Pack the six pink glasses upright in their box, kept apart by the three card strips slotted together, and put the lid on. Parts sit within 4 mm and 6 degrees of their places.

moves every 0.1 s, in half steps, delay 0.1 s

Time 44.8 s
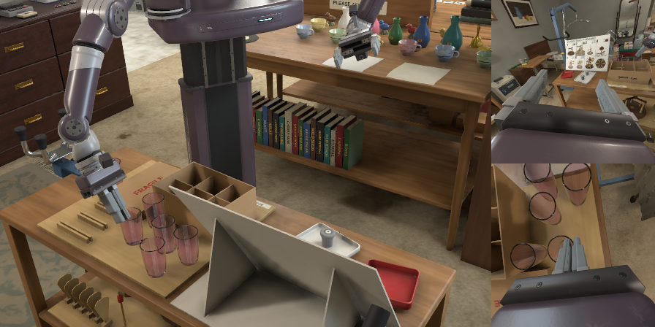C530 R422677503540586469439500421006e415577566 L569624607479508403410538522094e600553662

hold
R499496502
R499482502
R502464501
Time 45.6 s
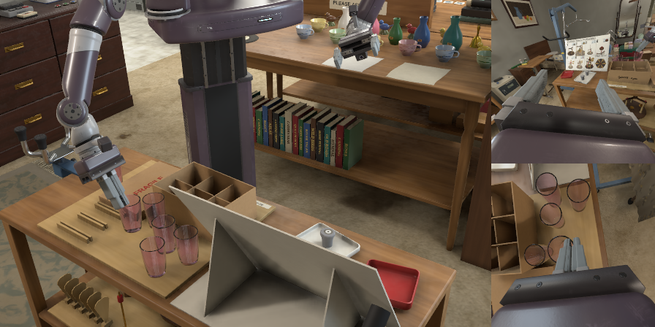C530 R424662503539586468439499421005e417559567 L568624607479508402410538522094e600554662

R565428522501502498500
R582450527
R591472531500502500500
R597490534500502500500
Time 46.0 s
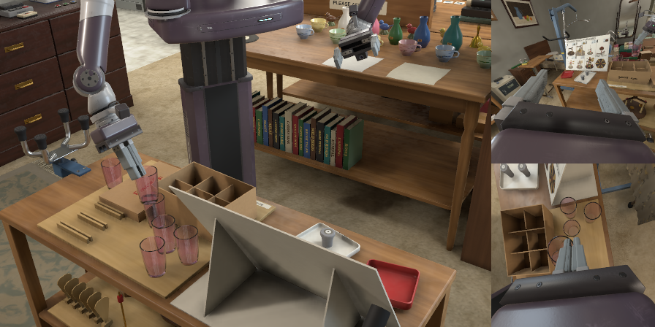C530 R440649508539586468438499422005e427545570 L569624607479508402410538522094e600554662

R597502534501502498500
R597506534501502498500
R595506533501502498500
R595506533500502500500
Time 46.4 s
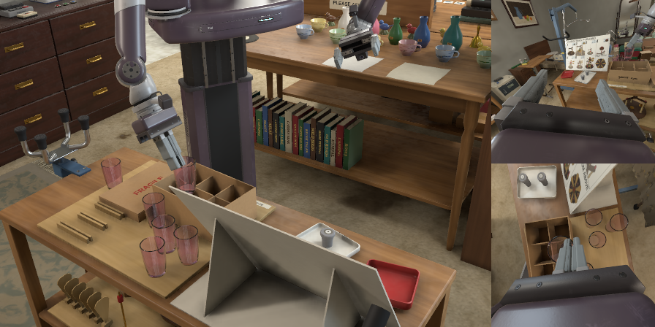C530 R461650515539586467436499423005e441543573 L569624607479508402410538522094e600553662

R588504532498502499500
R577504528499502497500
R555502520501502498500
R534500513
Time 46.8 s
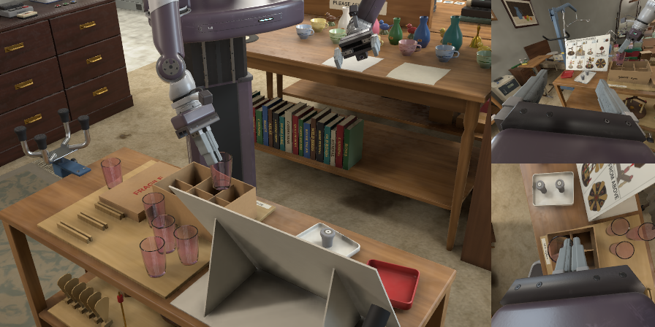C530 R480651521538586466435499424005e451543578 L569624608479508402410537522094e600553662

R515500506
hold
hold
hold
